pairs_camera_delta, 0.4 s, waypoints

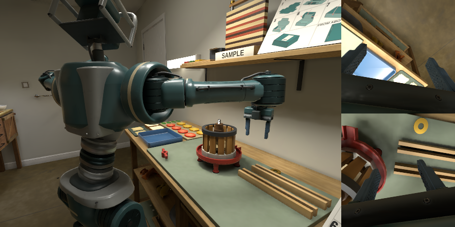R 390 94 815, 1 98 20, 75 12 -64, 68. L -378 -99 1064, 2 98 20, -82 -9 56, 110. Base. Camera 461, -2 -98 -20

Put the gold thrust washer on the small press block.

R: position x=+93 y=+127 z=+6 rotation rx=-0.6 ry=-6.9 rz=-1.9 | L: position x=+0 y=+0 z=+0 | base forward=+0 left=+0 turn_left=+0.0
